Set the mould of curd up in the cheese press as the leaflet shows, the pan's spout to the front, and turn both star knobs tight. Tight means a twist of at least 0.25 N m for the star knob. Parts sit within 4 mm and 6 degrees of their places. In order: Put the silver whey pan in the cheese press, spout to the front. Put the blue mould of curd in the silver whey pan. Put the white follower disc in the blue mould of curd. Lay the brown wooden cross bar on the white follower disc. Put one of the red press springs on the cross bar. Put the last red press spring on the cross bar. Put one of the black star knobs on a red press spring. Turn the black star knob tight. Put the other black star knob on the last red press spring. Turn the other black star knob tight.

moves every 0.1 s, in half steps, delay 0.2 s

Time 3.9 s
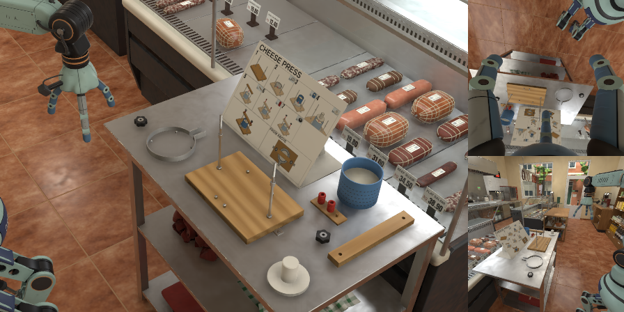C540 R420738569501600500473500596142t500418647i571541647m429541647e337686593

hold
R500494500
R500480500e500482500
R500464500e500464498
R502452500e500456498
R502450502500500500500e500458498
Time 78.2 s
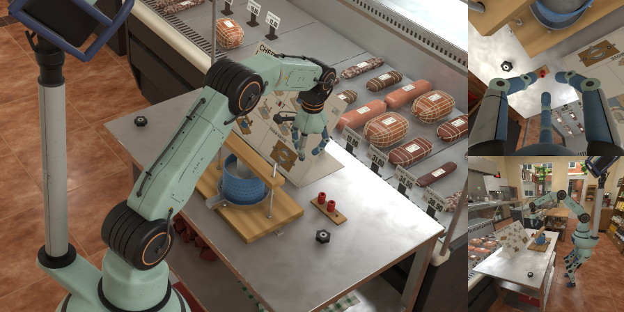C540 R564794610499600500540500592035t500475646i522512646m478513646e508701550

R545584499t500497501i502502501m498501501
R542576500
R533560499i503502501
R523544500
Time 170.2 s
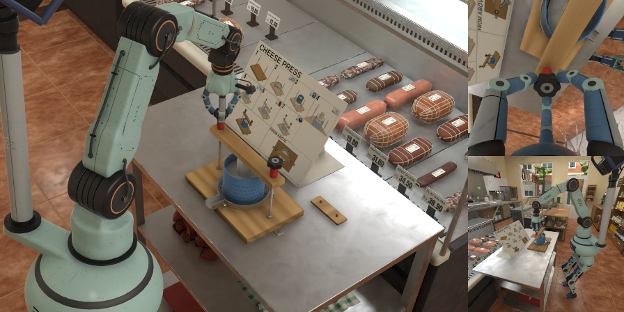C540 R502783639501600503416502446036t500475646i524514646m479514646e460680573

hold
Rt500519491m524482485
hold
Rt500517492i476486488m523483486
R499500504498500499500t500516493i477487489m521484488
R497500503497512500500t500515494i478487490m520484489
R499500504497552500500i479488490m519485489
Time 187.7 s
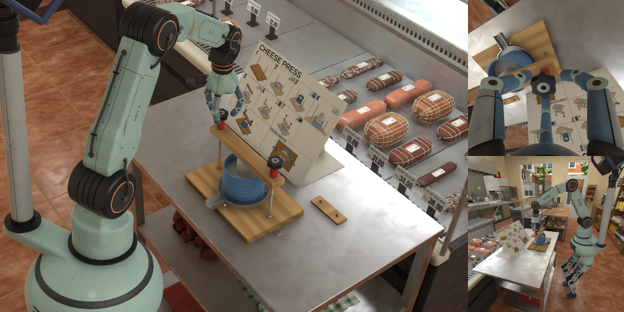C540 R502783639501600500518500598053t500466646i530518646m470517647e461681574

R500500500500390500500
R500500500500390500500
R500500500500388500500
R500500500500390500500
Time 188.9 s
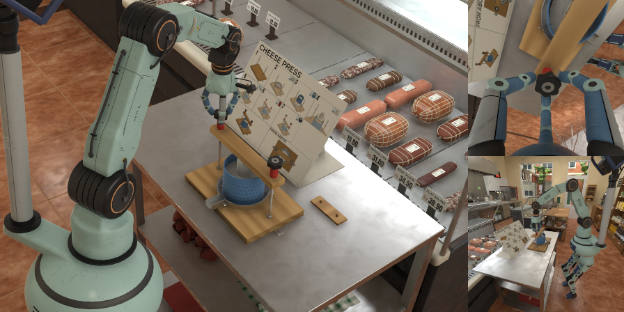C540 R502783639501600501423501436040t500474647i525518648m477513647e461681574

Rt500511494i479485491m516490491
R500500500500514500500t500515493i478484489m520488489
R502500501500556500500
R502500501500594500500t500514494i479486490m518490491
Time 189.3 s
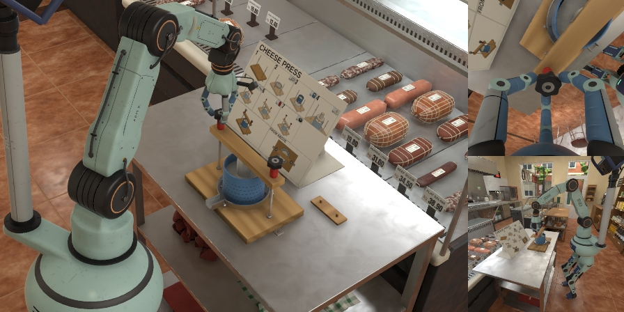C540 R502783639501600501429501430038t500475647i525517647m478512647e461681574

R502500501501608498500t500513495i480487491m517491492
R500500500501608498500t500514494i479487490m518490491
R499500502502608501500
R499500502502610501500i478487490m518491491
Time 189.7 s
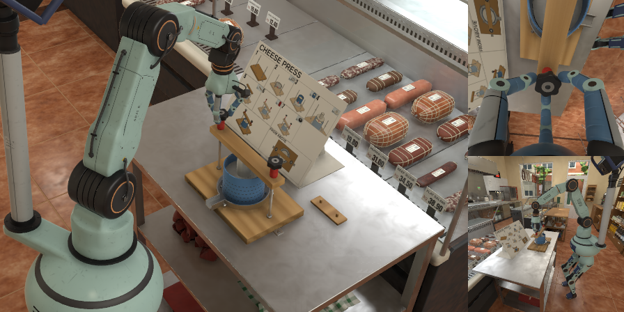C540 R502783639501600501404501472037t500475646i526516647m479512646e461681574

R497500500500610500500i478488490m517492491
R497500500500610500500
R496500502500612500500
R496500502500612500500
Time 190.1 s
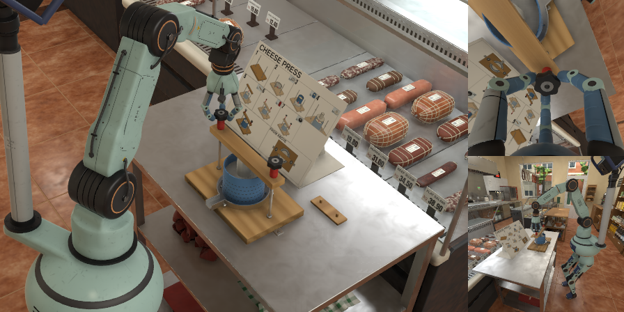C540 R503783639501600501420501560037t500473647i526515647m479511646e461681574

R495500503501610498500t500517493i479490491
R496500505501610498500
R496500505503610500500
R496500507503610500500i482489492m520495491
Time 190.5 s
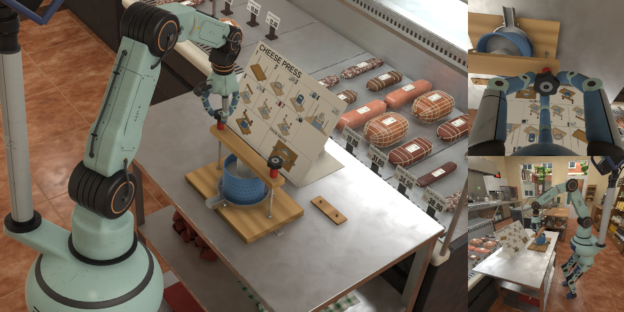C540 R503784638501600500491501600037t500473647i524515646m478510646e461681574

R496498507502610501500
R496498507500610500500
R498500509501610498500
R498500509501612498500i484487492m522495491
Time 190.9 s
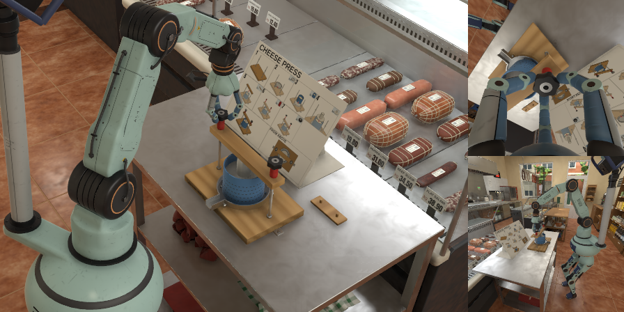C540 R503784638501600499559500580037t500473647i523516646m477509646e461681574

R499498510501610498500
R499498510501610498500
R499500510503612497500
R501500508501610498500
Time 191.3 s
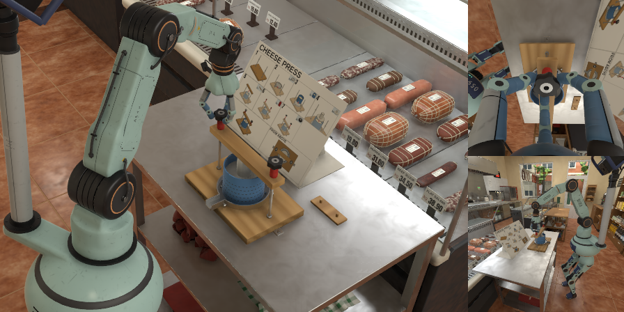C540 R502784638500600499600500500037t500474646i522516646m476510647e461681574

R502498510503610500500i484484492m523494490
R503498508501610498500
R505500507501610498500
R505500507501612498500t500510496i488489495m515495494
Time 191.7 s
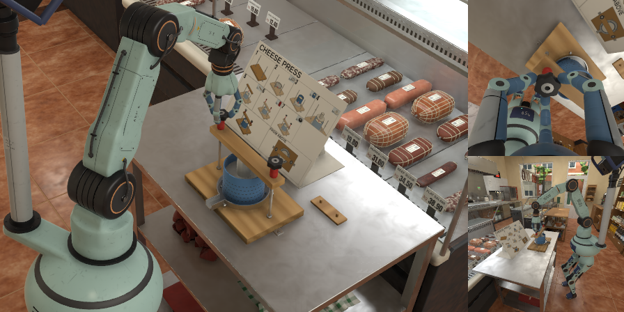C540 R502784638499600500568500426037t500475646i523517647m477512647e461681574

R506498505501612498500t500502499i496497499m503498499
R505500504501582498500t500498500i500501500m498500500
R503500503501498498500t500496500i502502500m496501500
R502500501500424500500t500493500i505502499m493503499
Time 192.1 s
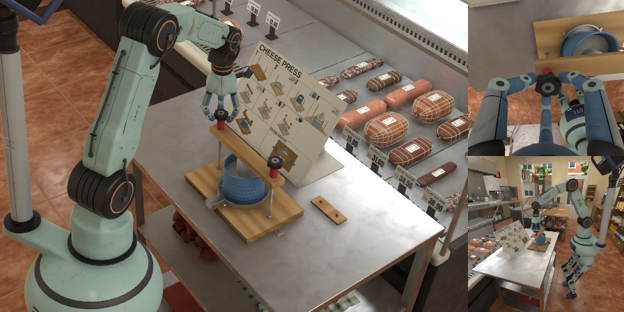C540 R502784639500600501490501401038t500475646i525518647m477513647e461681574

R502500501500394500500t500493500i506501499m494504499
R500500500500390500500i504499499
R500500500499390502500t500497501i501498500m499502500
R500500500499390502500m501500500
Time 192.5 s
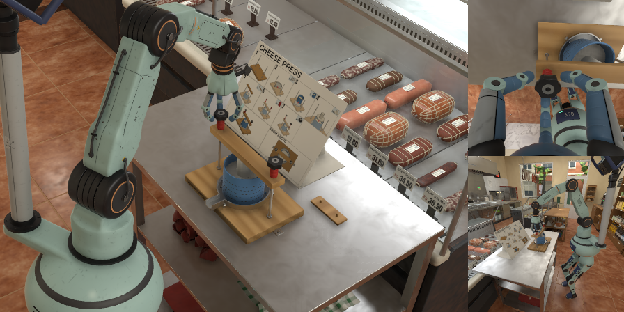C540 R502784639500600501525501403050t500468646i529520647m471516646e461681574

R500500500500390500500
R500500500500390500500
R500500500500390500500
R500500500500390500500
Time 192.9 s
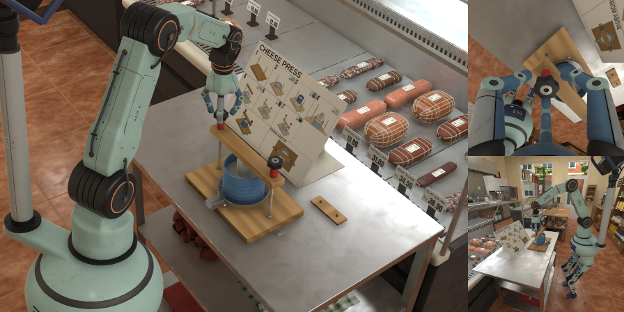C540 R502783639500600500588500453053t500465647i530518647m470517646e461681574

R500500500499390502500
R500500500499390502500
R500500500500390500500
R500500500500388500500
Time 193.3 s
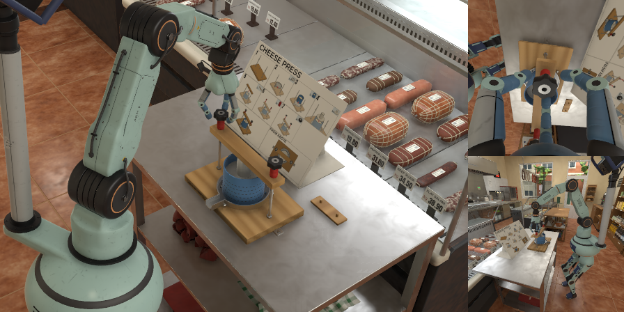C540 R502783639500600500594500534053t500465647i530518647m470517646e461681574

R500500500500390500500
R500500500500390500500
R500500500500392500500
R500500500499390502500
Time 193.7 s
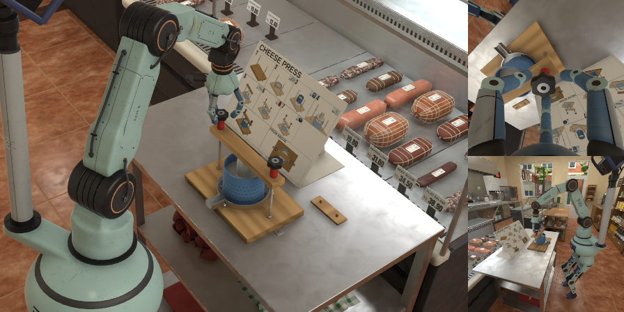C540 R502784639501600500538499593053t500465647i530518647m470517646e461681574

R500500500497390500500
R500500500500390500500
R500500500500390500500
R500500500500390500500
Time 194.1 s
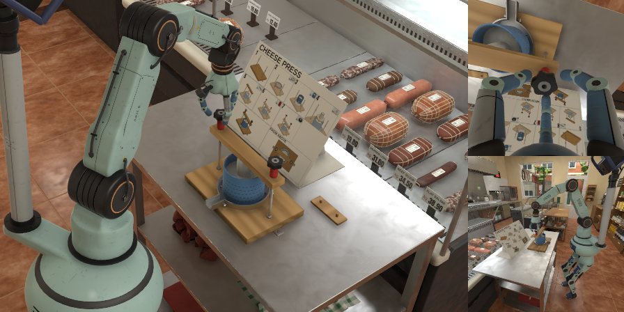C540 R502784639501600500458500591053t500465647i530518647m470517646e461681574

R500500500500390500500
R500500500500390500500
R500500500500390500500
R500500500500388500500t500509500i493495500m507496500
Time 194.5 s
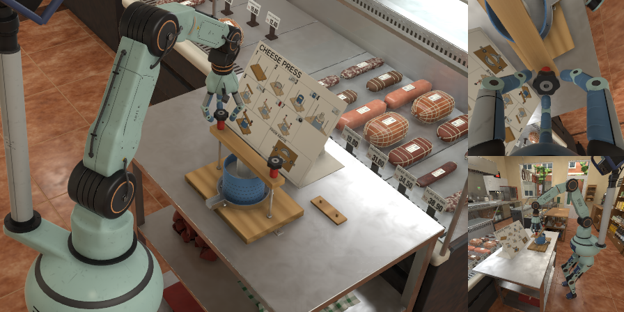C540 R502784639501600501404501529053t500465647i530518647m470517646e461681574

R500500500500390500500t500513500i490493500m510494500
R500500500500404500500t500513500i493495500m510494500
R500500500500446500500t500513500i501500499m510494500
R502500501500482500500t500503498i495495498m502499499
